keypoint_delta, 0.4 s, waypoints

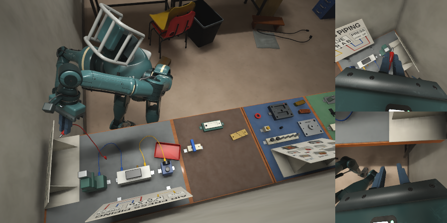R -576 1162 525, 20 86 -47, -92 -1 -40, 32. L -331 624 240, -29 80 -52, -87 1 49, 11. Base. Camera 1223, 5 89 46, 100 -5 0

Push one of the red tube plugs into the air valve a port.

R501500501499499499499499499 L501500501510499493492500504 B516459473
